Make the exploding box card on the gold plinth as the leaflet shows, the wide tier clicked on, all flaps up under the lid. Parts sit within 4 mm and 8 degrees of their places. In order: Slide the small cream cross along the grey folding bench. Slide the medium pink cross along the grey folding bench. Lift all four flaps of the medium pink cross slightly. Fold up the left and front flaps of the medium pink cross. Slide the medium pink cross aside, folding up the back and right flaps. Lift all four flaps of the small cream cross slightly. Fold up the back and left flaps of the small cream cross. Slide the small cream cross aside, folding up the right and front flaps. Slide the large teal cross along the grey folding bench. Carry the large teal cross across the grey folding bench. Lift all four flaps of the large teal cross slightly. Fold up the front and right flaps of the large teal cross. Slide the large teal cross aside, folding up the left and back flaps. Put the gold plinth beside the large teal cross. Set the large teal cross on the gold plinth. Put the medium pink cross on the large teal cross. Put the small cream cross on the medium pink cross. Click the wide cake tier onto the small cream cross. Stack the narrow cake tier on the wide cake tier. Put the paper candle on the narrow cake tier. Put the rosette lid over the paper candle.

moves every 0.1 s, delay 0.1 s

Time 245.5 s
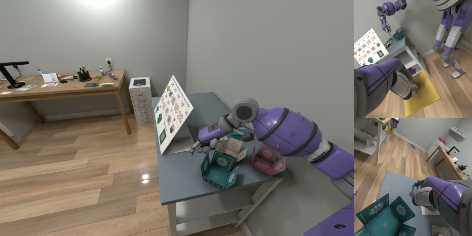C537 R533607332510600497403510521000t532578595i529610621m505540564r490537559e605571282 L380622257500600500408500461000t515465624i516444626m506455563r489457556e383545190

B498497503
hold
hold
hold
hold
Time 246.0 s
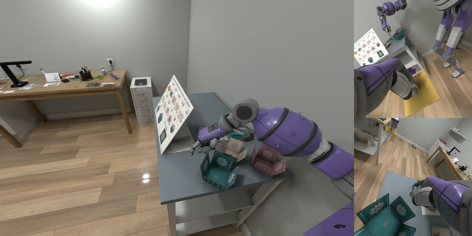C537 R533607332510600497403510521000t532578595i529610621m505540564r490537559e605571282 L380622257500600500408500461000t515465624i516444626m506455563r489457556e384545190

L521499511500497500500
L541500523500495499500
L553500529500493499500
L552499528501493499500
L552499528501493499500
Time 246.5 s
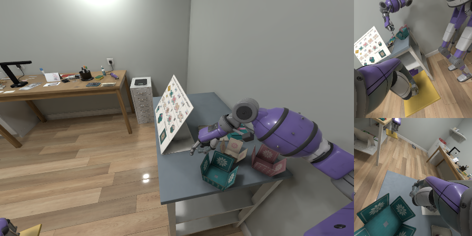C537 R533607332510600497403510521000t532578595i529610621m505540564r490537559e605571282 L396622265501600499411500454000t515465624i516444626m506455563r489457556e383547190

L552499529501493499500
L552499529501493499500
L551499528501493499500
L552499528501493499500e504522525
L552499529501493499500e505523529
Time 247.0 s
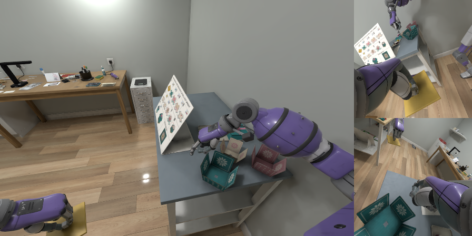C537 R533607332510599497403510521000t532578595i529610621m505540564r490537559e605571282 L422621280502600501417502444000t515465624i516444626m506455563r489457556e384556198

L551499528500493499500
L552500528500493499500
L551499528501493499500
L552499528501493499500
L551499527501492499500
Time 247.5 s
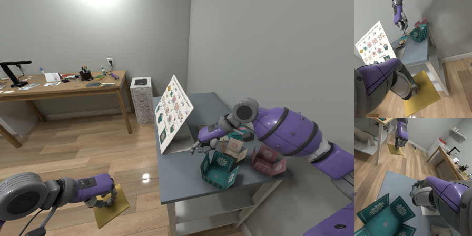C537 R533607332510599497403510521000t532578595i529610621m505540564r490537559e605571282 L449621295503600502425503434000t515465624i516444626m506455563r489457556e389569215

L552499529501492499500
L552499529501493499500
L553499529500493499500
L552499528500493499500
L552499528501493500500
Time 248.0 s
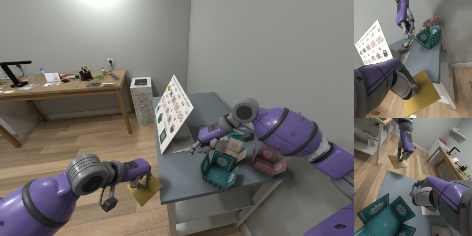C537 R533607332510599497403510521000t532578595i529610621m505540564r490537559e605571282 L475621310504600502434504425000t515465624i516444626m506455563r489457556e404583236

L551500527501493500500
L552500528501493499500e544507534
L551500528501493499500
L548500527501494499500
L531507517501496500500
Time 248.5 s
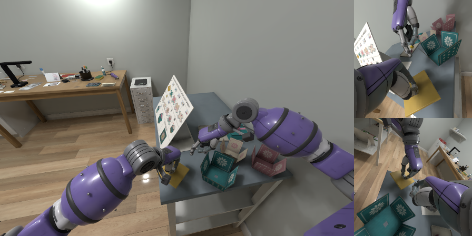C537 R533607332510599497403510521000t532578595i529610621m505540564r490537559e605571282 L502621324505600503444505418000t515465624i516444626m506455563r489457556e426588254

L512513507
L500518500
L499517499
L499511499
L499504500
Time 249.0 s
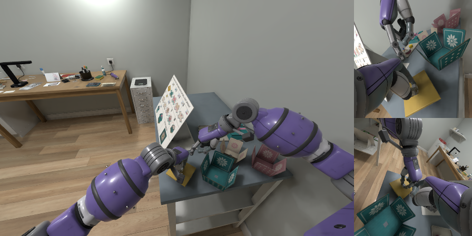C537 R533607332510600497403510521000t532578595i529610621m505540564r490537559e605571282 L507628327505600504446506416000t515465624i516444626m506455563r489457556e435591257

hold
L500500500
L500501500
L500504500500500499500
L499508500501500498500
L499510499501500497500
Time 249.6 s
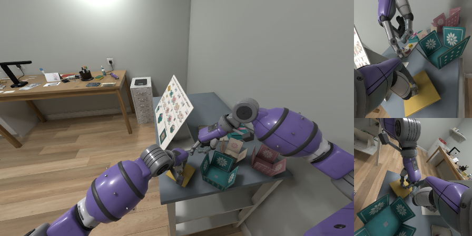C537 R533607332510600497403510521000t532578595i529610621m505540564r490537559e605571282 L507629327506600504446507416000t515465624i516444626m506455563r489457556e435591256

L499510499501501498500
L499507500
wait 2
Lt502486495i503516493
Lt501495499i501506498
Lt500501500i499500500
Lt500501500i499499500
Lt500502500i500498500
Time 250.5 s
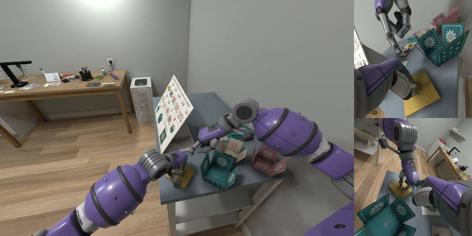C537 R533607332510600497403510521000t532578595i529610621m505540564r490537559e605571282 L507632327508600505445509417003t515467624i516442626m506455563r489457556e434593254

Lt500502500i500498500
Lt500506500i499493499m500500502r500501502
Lt500507500i499493499m500501505r500501505
Lt499508501i499495500m500501504r501503506
Lt499507501m500502505r501502506
L500499500t499506501m500502504r500501505
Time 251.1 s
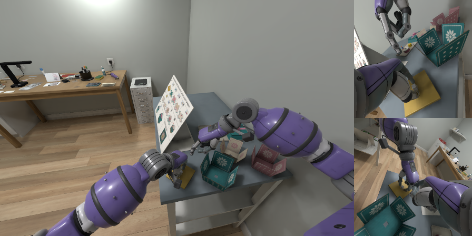C537 R533607332510600497403510521000t532578595i529610621m505540564r490537559e605571282 L507632327508600505445509417012t515472624i515435625m506456568r490460561e434593254

L500494500m500501504
L500486500r500500502
L500474500t500498500m500499502
L501468500500500499500t500495500
L501477500t500495500m500499502
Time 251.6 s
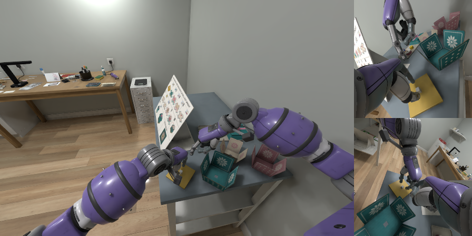C537 R533607332510600497403510521000t532578595i529610621m505540564r490537559e605571282 L507625327508600506445509417015t515476624i515434626m507458572r490460566e434591255

hold
hold
Lt500499500
L497498498
L482488491500499501500
L466477483e467492488
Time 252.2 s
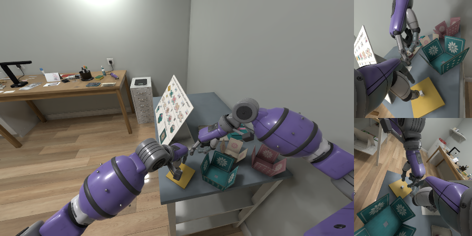C537 R533607332510600497403510521000t532578595i529610621m505540564r490537559e605571282 L507621327509599505445509417011t515472624i515435626m507457574r490460566e433590257

L456471477501499501500e458488484
L455470477501499501500
L455470477500499502500
L454469477500498502500
L455470477
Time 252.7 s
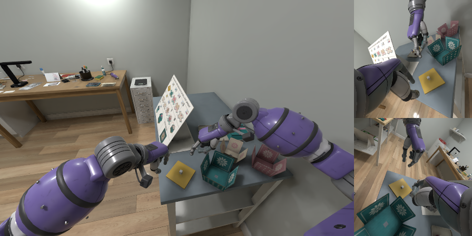C537 R533607332509600497403510521000t532578595i529610621m505540564r490537559e605571282 L486607317506600507447510416011t515472624i515435626m507457574r490460566e414584248

L458472478500499501500
L473482486
hold
hold
L500500500
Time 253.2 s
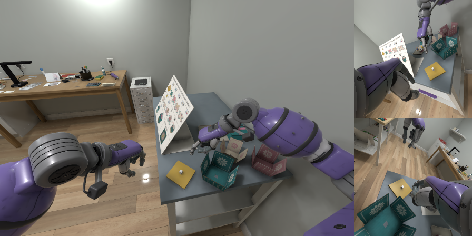C537 R533607332509600497403510521000t532578595i529610621m505540564r490537559e605571282 L470596308505600508448509415011t515472624i515435626m507457574r490460566e402578239

hold
Rt500494508i499500501m500499504r500500501
Rt497472524i496498502m500500524r500497514
Rt491444530i494497502m499526552r499509545
Rt487423520i494496502m499559554r497547560
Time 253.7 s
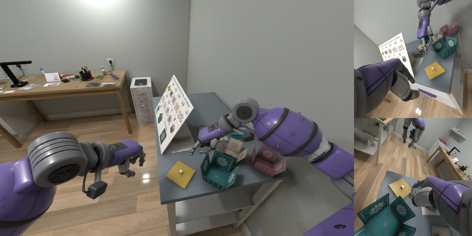C537 R533607332510600497403510521000t532569605i527610622m505538572r490536562e605571282 L470596308505600508448509415011t515472624i515435626m507457574r490460566e402578239

Rt486441506m499557533r498565545
Rt491464496m500535507r499552517
Rt495486496m500518499r499524500
Rr500513498
hold
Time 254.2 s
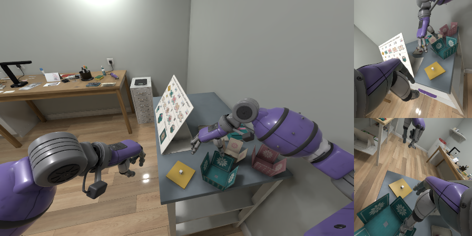C537 R533607332510600497403510521096t516490624i522606624m504600625r488598623e605571282 L470596308505600508448509415011t515472624i515435626m507457574r490460566e402578239

Rt500499500 B499500501
B491502505
B477504513
B465506520
B465506521
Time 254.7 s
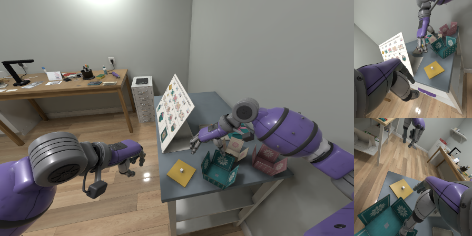C537 R533607332510599497403510521096t515488623i522606624m504606625r488606622e606570281 L470596308505600507448508415011t515472624i515435626m507457574r490460566e402577237

B476504514
hold
hold
hold
hold
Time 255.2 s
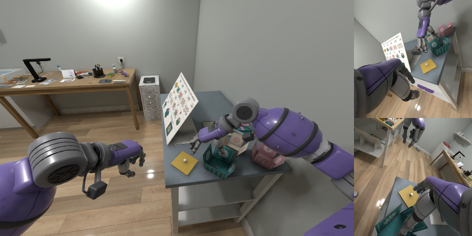C537 R533607332510600497403510521096t515488623i522606624m504606625r488606622e605571282 L470596308505600508448509415011t515472624i515435626m507457574r490460566e402578239

hold
hold
hold
R500502509499505498500t500502501i499497501m500497500r500498500
R500503517497510495500t500508501i499492501m500491500r500492500
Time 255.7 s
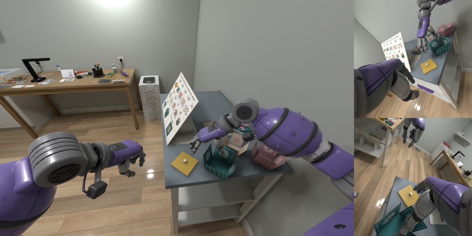C537 R533607332510600497403510521096t515488623i522606624m504606625r488606622e605571282 L470596308505600508448509415011t515472624i515435626m507457574r490460566e402578239

R501504522496513494500t500511501i500488501m500488500r500489500
R501505522497514494500t500512500i500488500m500488500r500489500
R501505522497514493500t500512500i500489500m500488500r500489500
R500504520497512494500t500513500i500489500m500488500r500489500
R500502513498508496500t500514500i500489500m500488500r499489500
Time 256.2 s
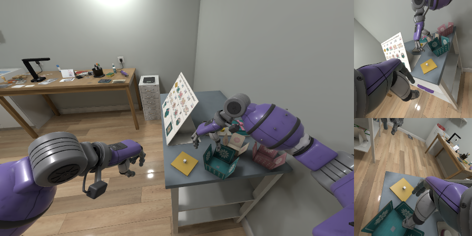C537 R534609342518598489411521540072t515503624i521590626m504590625r488592622e598573289 L470596308505600508448509415011t515472624i515435626m507457574r490460566e402578239

Rt500512500i500489500m500488500r499488500
Rt500510500i500488500m500488500r500488500
R500500500t500509500i500488500m500488500r500488500
Rt500509500i500494500m500495500
Rt500504500i500494500m500495500r500494500
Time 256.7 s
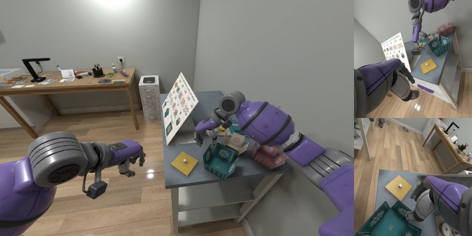C537 R534609345520597486414525545035t515521624i521571626m504571625r487573622e595573291 L470596308505600508448509415011t515472624i515435626m507457574r490460566e402578239

Rt500503500i500497500r500496500
Rt500500499m500499500
R500501500t500508498i500495498m500498499
R503511498t500502500i500499500m500499500
R505523496t500504500i500497500m500498500
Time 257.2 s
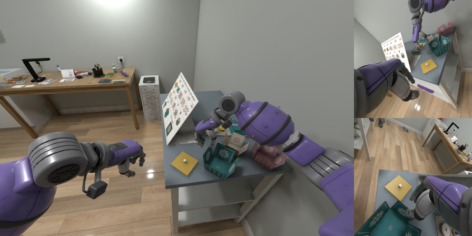C537 R534610345520597486414525545023t515528624i521564625m504566625r487566622e595573291 L470596308505600508448509415011t515472624i515435626m507457574r490460566e402578239

R506526496t500507498i500496499m500497499
R505521497t500499501i500502500m499500500
R503512498
Rm500502501
hold
